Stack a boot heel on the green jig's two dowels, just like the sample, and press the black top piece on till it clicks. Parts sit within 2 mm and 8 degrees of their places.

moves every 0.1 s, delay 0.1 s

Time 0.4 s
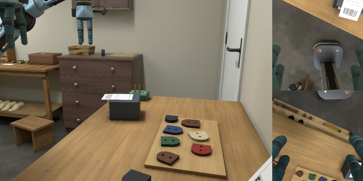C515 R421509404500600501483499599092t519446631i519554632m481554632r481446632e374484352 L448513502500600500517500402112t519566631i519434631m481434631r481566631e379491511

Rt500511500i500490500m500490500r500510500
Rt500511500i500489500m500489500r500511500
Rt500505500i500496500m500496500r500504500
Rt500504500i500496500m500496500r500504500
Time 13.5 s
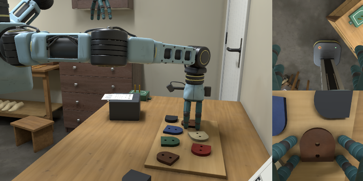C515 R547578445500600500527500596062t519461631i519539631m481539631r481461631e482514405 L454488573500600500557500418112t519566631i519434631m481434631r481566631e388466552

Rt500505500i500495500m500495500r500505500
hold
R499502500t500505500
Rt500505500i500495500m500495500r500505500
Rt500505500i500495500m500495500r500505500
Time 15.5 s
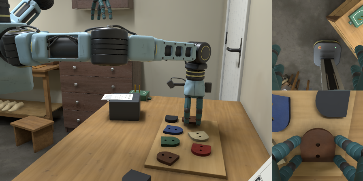C515 R547572445500600500519500598050t519467631i519534631m481535631r481465631e482511404 L454488573500600500557500418112t519566631i519434631m481434631r481566631e388465552

R481460534500457500500
R476470544500452500500e503488514
R472482552500449500500e505488520
R470492556500449500500e507493525
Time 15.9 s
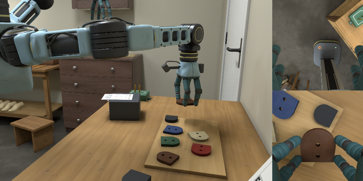C515 R541559457500600500469500595050t519467631i519534631m481535631r481465631e482507408 L454488573500600500557500418112t519566631i519434631m481434631r481566631e388466552

R469497557500449500500e506496526
R469499558500449500500
R468499557500448500500
R468499557500448500500
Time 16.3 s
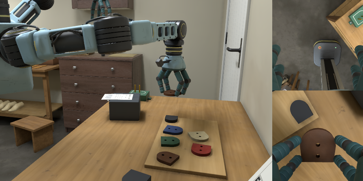C515 R531558477500600500420500560050t519467631i519534631m481535631r481465631e484505417 L454488573500600500557500418112t519566631i519434631m481434631r481566631e388466552

R468499557500449501500
R469499558500449501500
R469500558500449500500
R469500558501448500500
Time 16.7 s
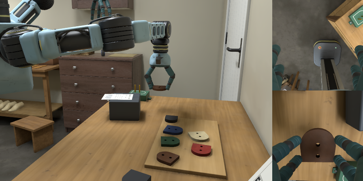C515 R520558496500600499400500503050t519467631i519534631m481535631r481465631e485505430 L454488573500600500557500418112t519566631i519434631m481434631r481566631e388466552

R469499557501448500500
R469499556501449500500
R470499554501449500500
R472500550501449500500
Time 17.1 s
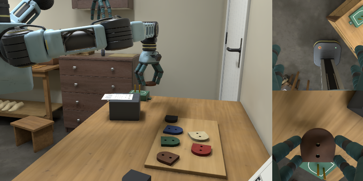C515 R510558516500600499417499445050t519467631i519534631m481535631r481465631e482506446 L454488573500600500557500418112t519566631i519434631m481434631r481566631e388466552

R476500543501451500500
R481502534501455500500
R487503522501464499500
R492505512501473499500
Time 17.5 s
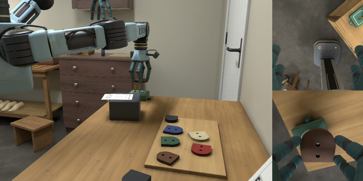C515 R503559530499600500459499409050t519467631i519534631m481535631r481465631e478507458 L454488574500600500557500418112t519566631i519434631m481434631r481566631e388466552

R496503505500485500500
R498502501500493500500
R499500499
hold
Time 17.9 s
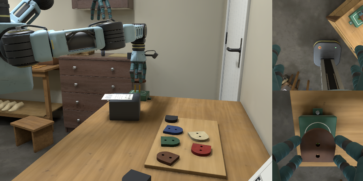C515 R501560533500600500477500403050t519467631i519534631m481535631r481465631e477508460 L454488574500600500557500418112t519566631i519434631m481434631r481566631e388466552

hold
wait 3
R500500498
hold
hold
